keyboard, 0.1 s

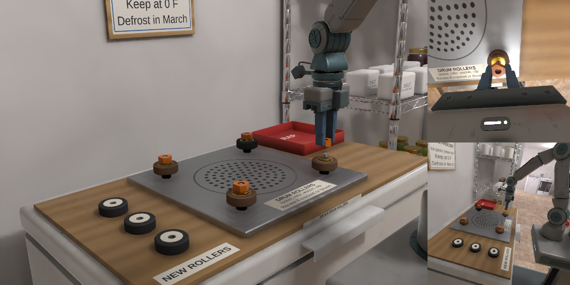R 244 271 955, 0 100 1, 75 0 66, 26. Camera 381, -1 27 96, 100 4 0

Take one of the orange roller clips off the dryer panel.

> a14 f1 w16 x26
